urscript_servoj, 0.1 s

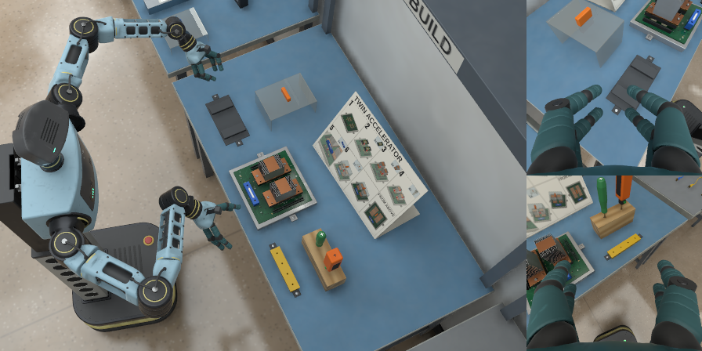R joints 88 45 -101 125 -142 91 14, 509 -171 1070, 66 -25 -71, -35 -94 0, 112, tips 19 -66 131, 19 66 131, -19 66 131, -19 -66 132. L joints 56 80 -69 79 -59 49 -149, 543 447 1011, 49 -42 -76, -65 -76 0, 32, tips 19 24 131, 19 -24 131, -19 -24 131, -19 24 131. Torso joints 802. Base. Camera 517 -828 2907, 6 40 -91, 99 -17 -1
servoj([1.5388, 0.7791, -1.7559, 2.1762, -2.4803, 1.5955, 0.2513]) # right
rq_move(0) # right
set_thumb([0.019, -0.066, 0.131]) # right
set_index([0.019, 0.066, 0.131]) # right
set_middle([-0.019, 0.066, 0.131]) # right
set_ring([-0.019, -0.066, 0.132]) # right
servoj([0.9752, 1.3884, -1.2129, 1.3719, -1.0232, 0.8601, -2.5995]) # left
rq_move(181) # left
set_thumb([0.019, 0.024, 0.131]) # left
set_index([0.019, -0.024, 0.131]) # left
set_middle([-0.019, -0.024, 0.131]) # left
set_ring([-0.019, 0.024, 0.131]) # left
set_torso([0.802])
set_base([0.000, 0.000, 0.0000])

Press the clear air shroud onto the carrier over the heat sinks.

servoj([1.5385, 0.7815, -1.7564, 2.1750, -2.4805, 1.5925, 0.2496]) # right
set_thumb([0.019, -0.065, 0.131]) # right
set_ring([-0.019, -0.065, 0.131]) # right
servoj([0.9761, 1.3877, -1.2132, 1.3741, -1.0269, 0.8587, -2.5953]) # left
set_base([0.004, 0.052, -0.1051])
